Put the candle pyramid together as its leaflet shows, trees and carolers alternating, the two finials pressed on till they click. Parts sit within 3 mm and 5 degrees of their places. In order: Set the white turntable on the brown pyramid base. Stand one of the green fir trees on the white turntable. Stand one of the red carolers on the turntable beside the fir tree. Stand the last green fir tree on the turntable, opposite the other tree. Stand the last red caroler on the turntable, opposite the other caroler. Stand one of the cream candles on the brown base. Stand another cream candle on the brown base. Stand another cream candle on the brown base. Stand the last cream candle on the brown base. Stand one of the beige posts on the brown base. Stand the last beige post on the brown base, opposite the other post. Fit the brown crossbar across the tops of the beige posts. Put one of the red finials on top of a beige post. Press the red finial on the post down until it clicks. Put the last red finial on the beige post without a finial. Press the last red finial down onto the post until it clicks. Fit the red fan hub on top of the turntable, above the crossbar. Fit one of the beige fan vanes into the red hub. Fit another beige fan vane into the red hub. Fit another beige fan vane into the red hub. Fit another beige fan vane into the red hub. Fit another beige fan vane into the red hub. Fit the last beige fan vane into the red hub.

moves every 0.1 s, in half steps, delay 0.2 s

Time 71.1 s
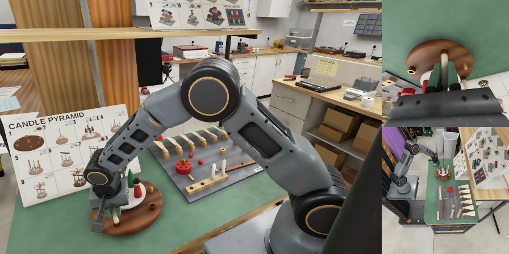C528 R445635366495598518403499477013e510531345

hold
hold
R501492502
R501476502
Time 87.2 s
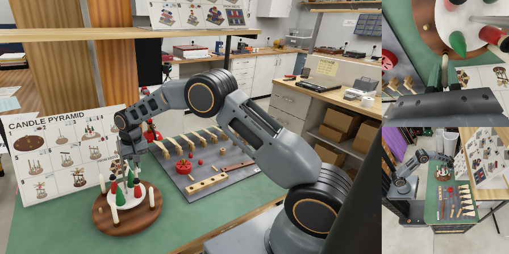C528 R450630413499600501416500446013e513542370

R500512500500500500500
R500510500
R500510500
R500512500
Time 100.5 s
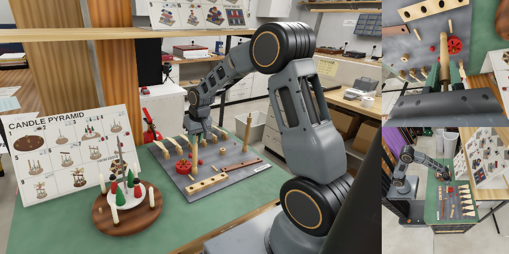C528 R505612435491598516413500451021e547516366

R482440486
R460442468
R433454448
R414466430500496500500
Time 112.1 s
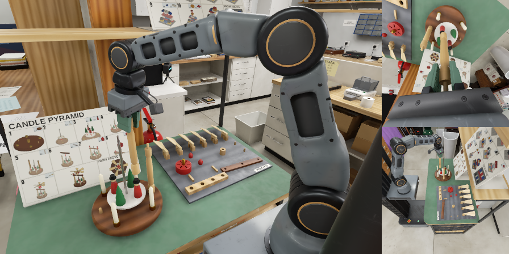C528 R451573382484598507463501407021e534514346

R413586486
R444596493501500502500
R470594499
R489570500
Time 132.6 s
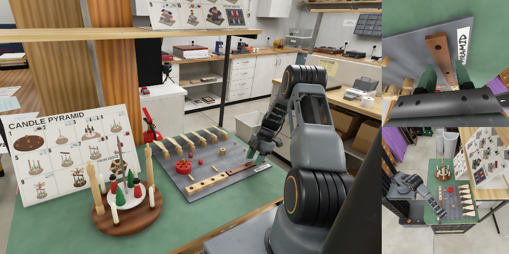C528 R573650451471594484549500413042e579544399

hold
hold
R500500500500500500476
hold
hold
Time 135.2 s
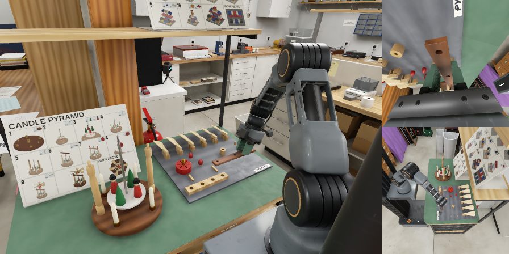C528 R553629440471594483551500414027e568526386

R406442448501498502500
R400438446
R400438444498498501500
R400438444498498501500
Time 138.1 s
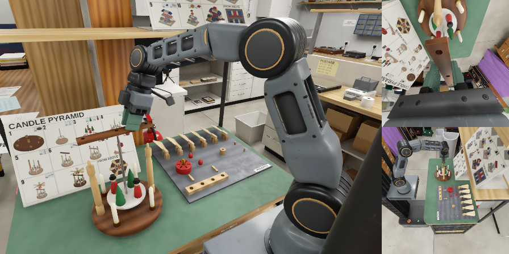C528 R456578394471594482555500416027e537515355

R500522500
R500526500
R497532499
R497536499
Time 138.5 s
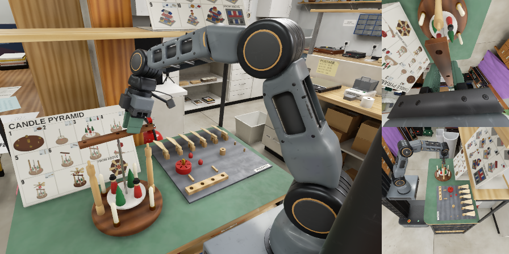C528 R456582394472594482555500416027e536515355

R497534499
R497528499
R497520499
R498512501
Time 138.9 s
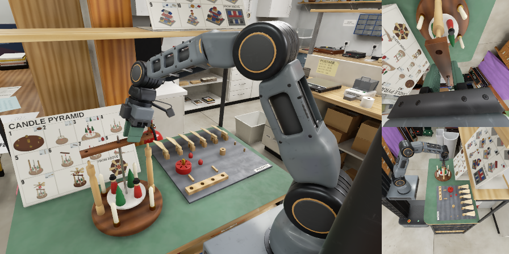C528 R455589394472594482555500416027e534516356

R500504500
hold
hold
hold
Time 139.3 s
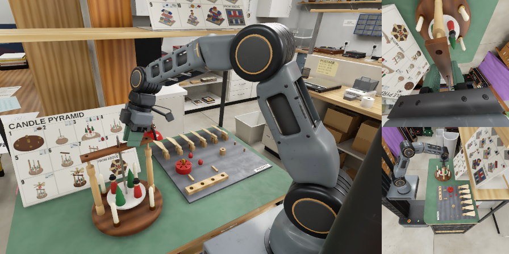C528 R455592394472594482555500416027e534517357

R500500500
R500504500
R502508499498500501500
R502510499
R501510502
R500510500
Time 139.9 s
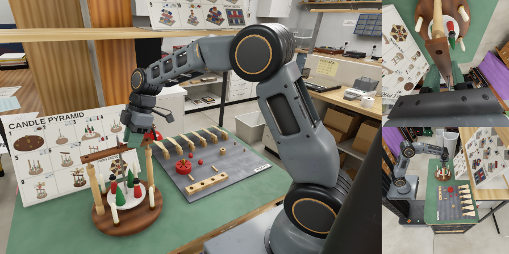C528 R455593394471594481555500416027e534517357

R500510500
R500512500
R500512500
R500510500
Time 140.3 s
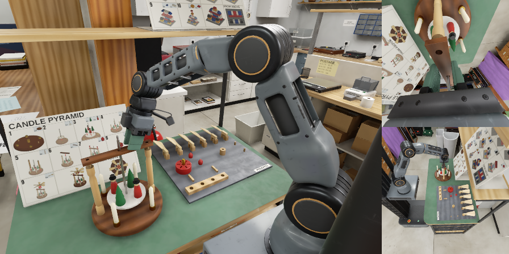C528 R455596394471594481555500416027e533518358

R500510500
R500510500
R500508500
R500504500
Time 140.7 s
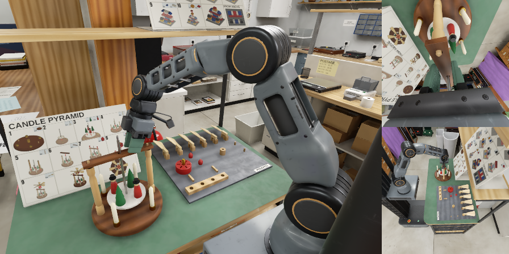C528 R455598394472594481555500416027e532518358

hold
hold
R500500500500500500513
hold
hold
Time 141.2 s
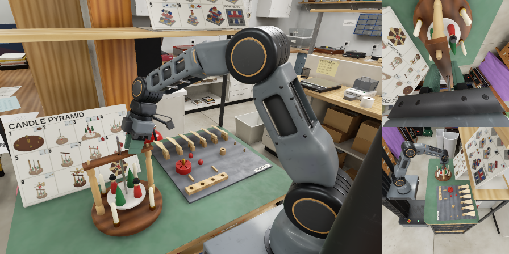C528 R455599394471594481555500416027e532518358

hold
R500498500
R500486500
R503472503
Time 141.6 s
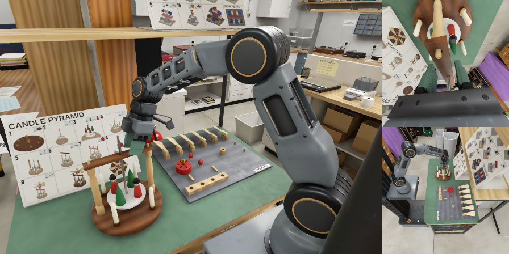C528 R455599394472594481555500416040e532518358

R516466509
R534470522502504499500
R560486541503520497500
R583506561504536492500
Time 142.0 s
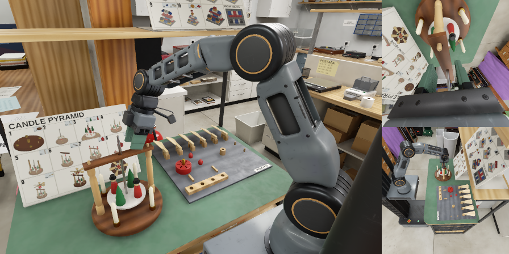C528 R459592396471594482554500416040e536516357

R590526575505554490500
R587544583503566486500
R578562584503572484500
R570574585502574482500
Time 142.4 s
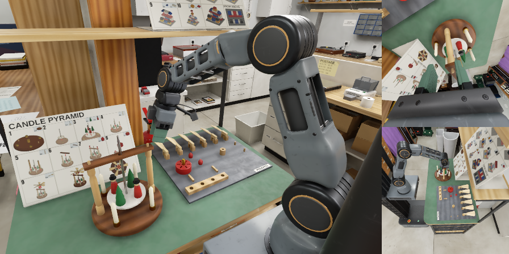C528 R477597412474596495519500402040e543514359

R563582581500574483500
R561586582498574484500
R564588579494574485500
R567586575492574486500
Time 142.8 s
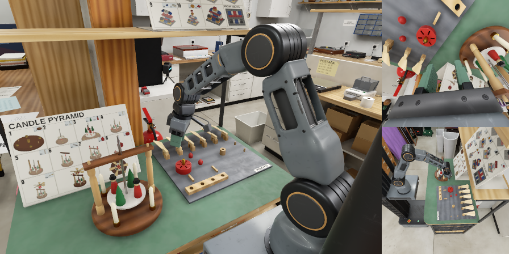C528 R492614430486599505463500407040e541520369

R569584570492572486500
R570584566491568488500
R559576555493548494500
R543566541497526497500
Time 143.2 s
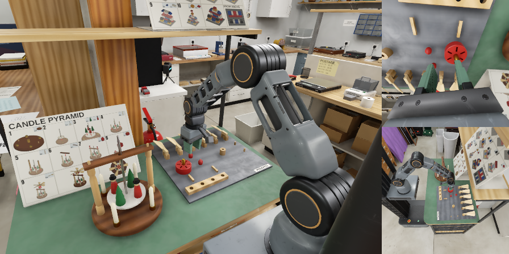C528 R509635447499600502418500442040e540532385

R524552523
R508536510
R501518502
hold
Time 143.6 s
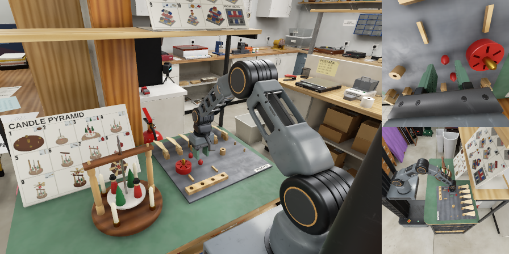C528 R513644451500600501414500449040e541540392

hold
hold
R499514498499502498495
R499526496
R499530498
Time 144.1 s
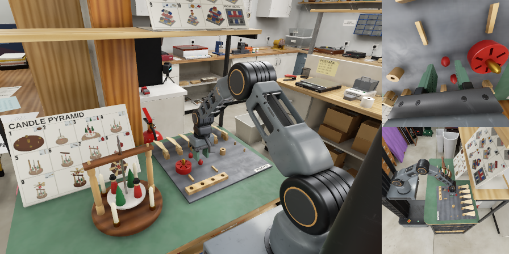C528 R513645451500600501414500449040e540541393

R500528500
R500518500
R500506500
hold
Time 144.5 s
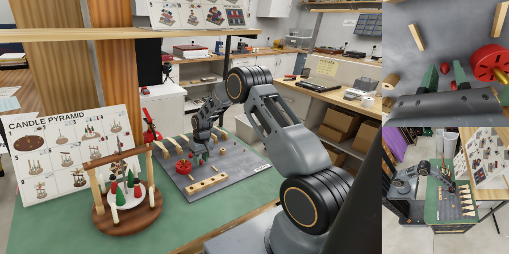C528 R513651451501600501414501449035e539544394

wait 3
R500498500500500500475
hold
R500500500
hold
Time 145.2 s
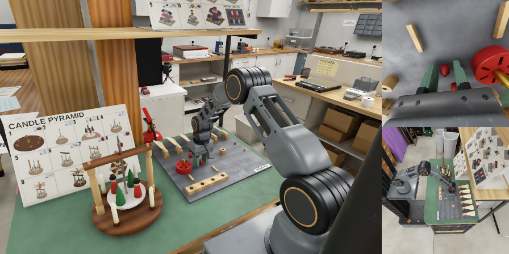C528 R513651451500600501414501449035e539544394

hold
hold
R500494500
R500482500
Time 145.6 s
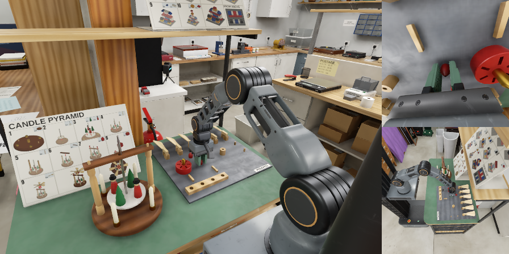C528 R513652451500600501414501449020e539544394

R492464490500498500500
R478446476500496500500
R460430462500492500500
R447418449500482500500
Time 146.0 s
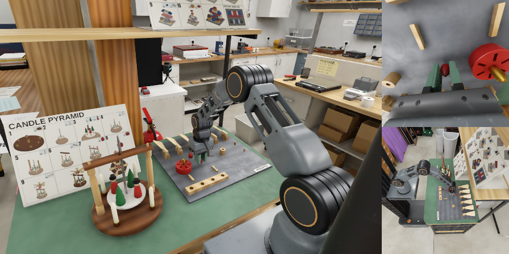C528 R512646449500600501414501448020e539539391

R440412443498476501500
R440410442498474501500
R439412440498472501500
R436414438497472499500
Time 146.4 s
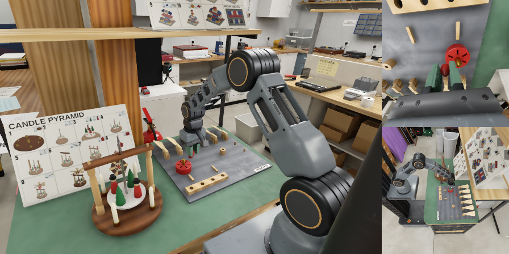C528 R498625436500600501424501435020e537527378

R435414435499472498500
R434416433500472500500
R435422430498472501500
R434424427498472501500
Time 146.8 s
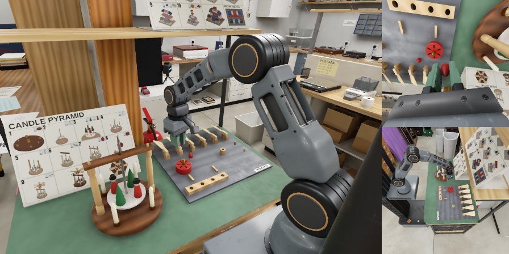C528 R486609424501600501437501422020e536520366

R436432426498476501500
R445444433498484501500
R456462446
R470484464500498500500
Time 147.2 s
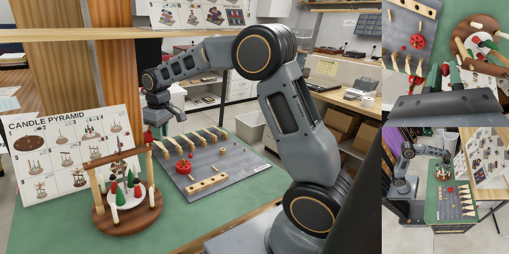C528 R471592406500600501454501411020e535517357

R484504480
R495518493
R500518500
hold
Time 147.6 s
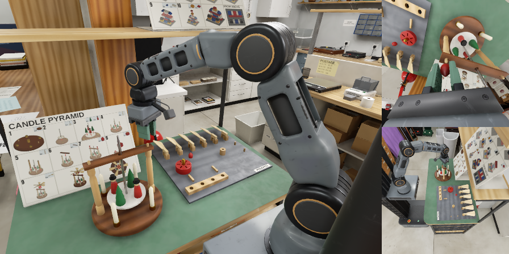C528 R466591401500600501455501411020e533517356

R500502500
hold
hold
R500502500
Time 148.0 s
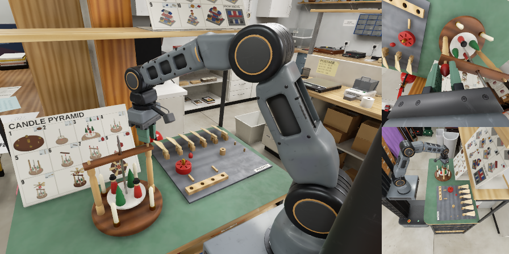C528 R466592401500600501455501411020e533517356

R500506500
R500508500
R501508502
R501508502
R500508500
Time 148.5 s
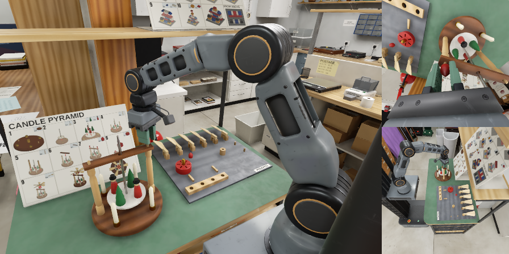C528 R466594401500600501455501411020e533517356

R500508500
R500510500
R500508500
hold
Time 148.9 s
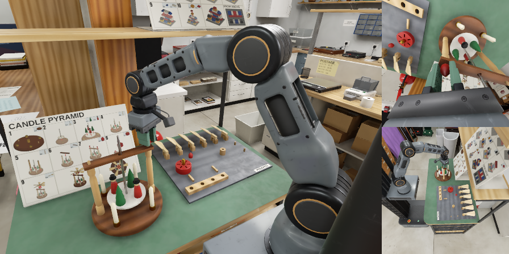C528 R466596401500600501455501411020e532518357

hold
R500500500497500499510
hold
R501500502500500500500
hold
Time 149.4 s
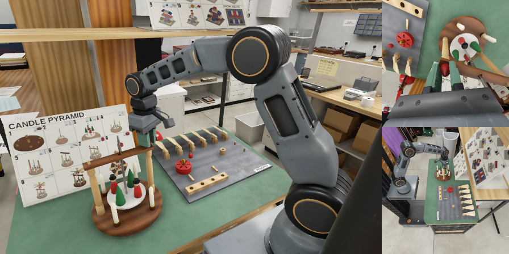C528 R466596401500600500455500411020e532518357

hold
hold
R500498500
R499490498
R500482500
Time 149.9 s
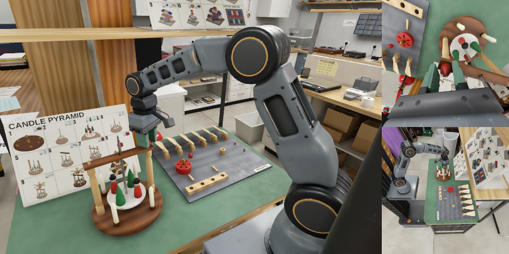C528 R466596401500600500455500411030e532518357

R500478500
R500478500
R500486500
R500494500
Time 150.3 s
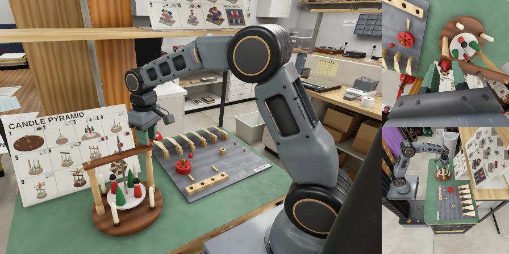C528 R466592401500600500455500411030e533517356

hold
hold
R500500500500500500480
hold
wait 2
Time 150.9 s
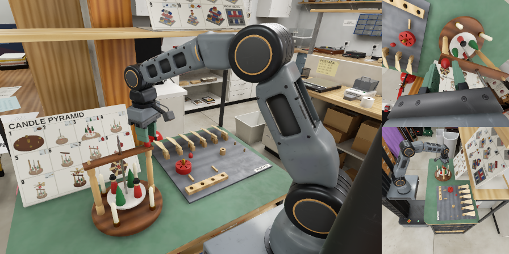C528 R466591401500600500455500411030e533517356

hold
hold
hold
R500502500501500502500
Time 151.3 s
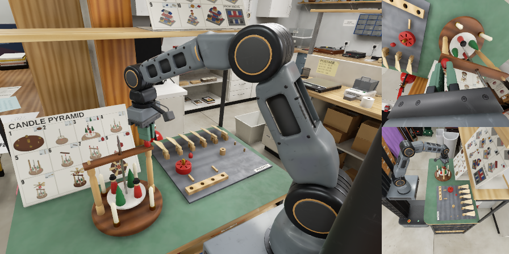C528 R466591401500600500455500411009e533517356

R500506500503500501500
R500510500
R500512500
R501514502
R501514502
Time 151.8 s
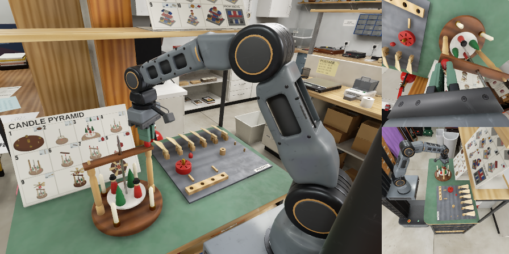C528 R466593401500600501455501411009e533517356

R500518500
R500524500
R502524499
hold
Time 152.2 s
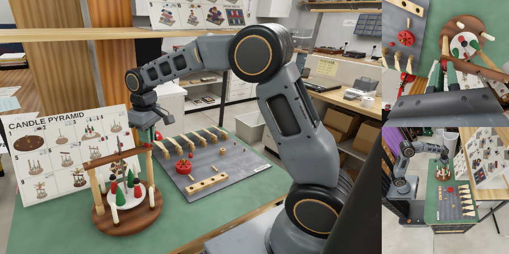C528 R466594401499600502455501411011e533517356

R500516500
R500508500
R500504500
R500500500
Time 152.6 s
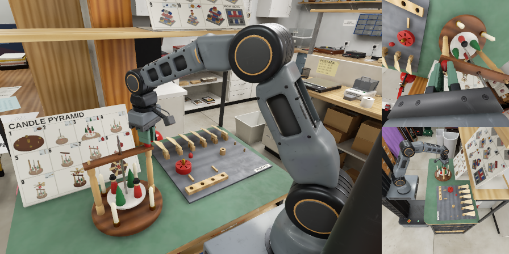C528 R466594401499600501455501411012e533517356

R500498500
hold
hold
hold
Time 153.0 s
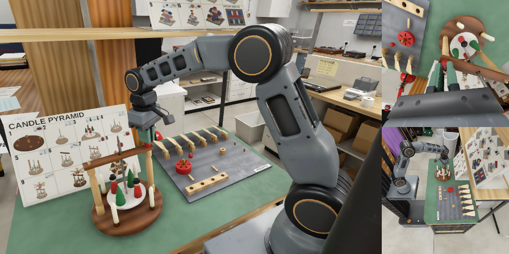C528 R466593401500600501455501411010e533517356

hold
hold
R500500500500500500525
hold
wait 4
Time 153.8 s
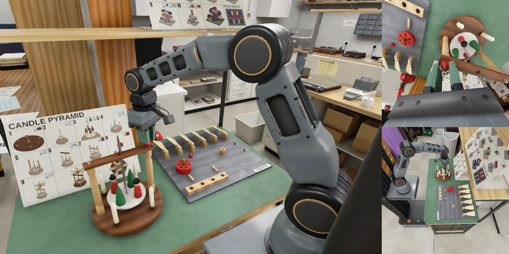C528 R466593401500600501455501411027e533517356

hold
hold
R500494500
R500482500
R504472505
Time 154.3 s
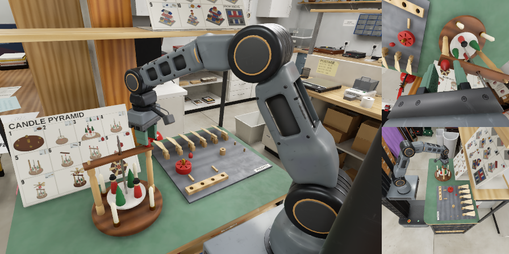C528 R466593401500600501455501411035e533517356

R510470515
R518480532
R531508555
R543534576
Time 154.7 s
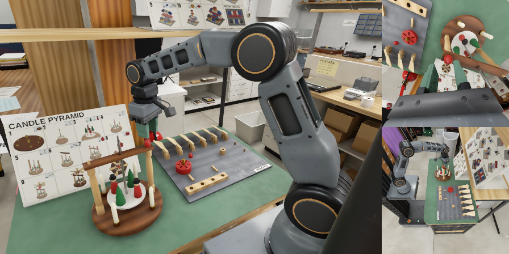C528 R468587405500600501455501411035e535516356

R549552586
R552564587500506500500
R552572587500520500500
R549574586502534499500
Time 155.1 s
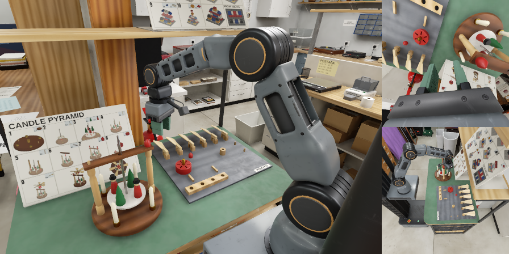C528 R479598423500600501453500412035e535520366

R549580584502544499500
R547586579500548500500
R543590576501548502500
R541590574503544501500
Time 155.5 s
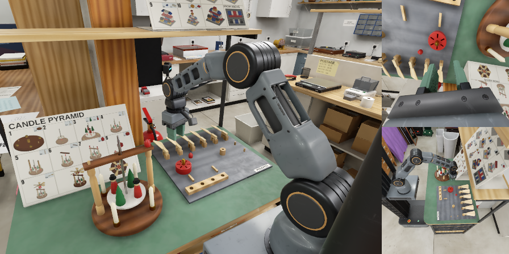C528 R490615441500600500429500429035e535530379

R541590576502532499500
R538584573500516500500
R533574560500506500500
R523558543
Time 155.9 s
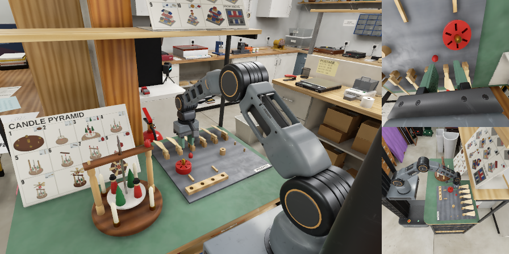C528 R499634457500600500415500448035e535545392

R510544520
R502530506
hold
hold
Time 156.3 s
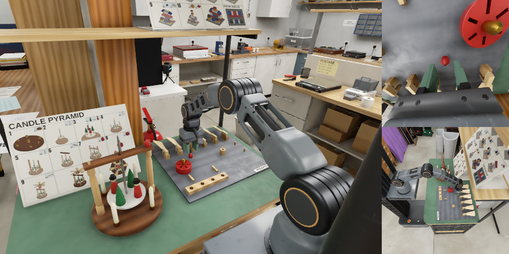C528 R502645463500600500414500448035e536553397

R500500500
hold
R500506500
R500516500503502501500
R498526501
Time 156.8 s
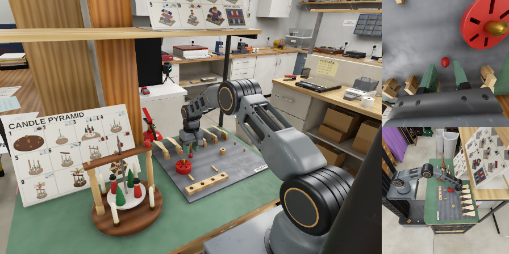C528 R502645463500600500414500448035e535554398

R498530501
R500526500
hold
R500502500
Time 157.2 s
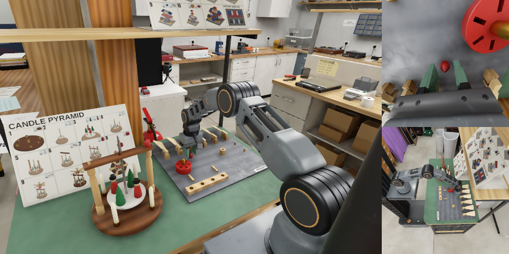C528 R502651463500600501414501449035e535557399

hold
hold
R500500500500500500475
hold
hold
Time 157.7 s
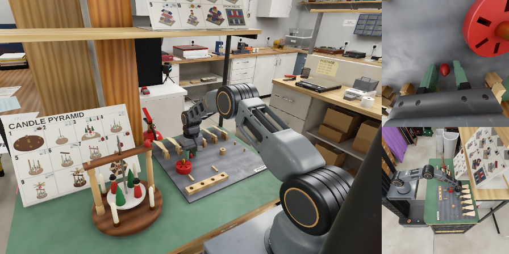C528 R502652463500600502414501449035e535557399

hold
hold
hold
R500496500
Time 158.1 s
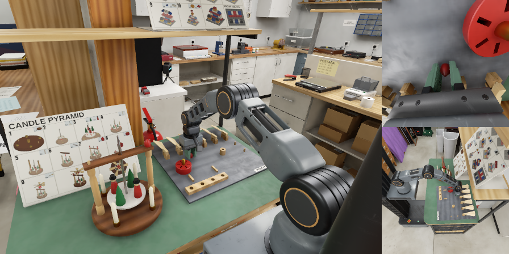C528 R502652463500600502414501449020e535557399

R499484498
R496468491
R486454473500496500500
R470442456500490500500
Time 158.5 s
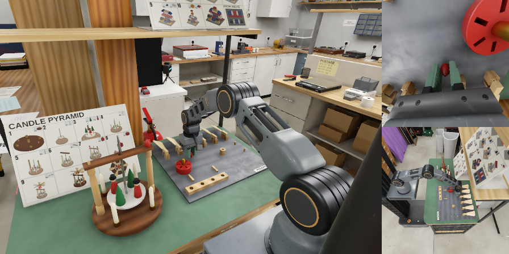C528 R501648462500600502414500449020e535554398

R452434439499480498500
R433430431499472498500
R424432428497468499500
R421436431497468499500
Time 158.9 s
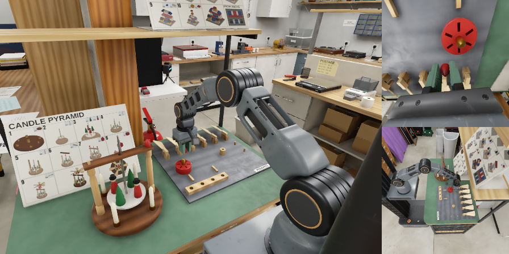C528 R489632448500600502424501435020e531542388

R417438433499468498500
R415442434499468498500
R415442434500468500500
R414442430500466500500
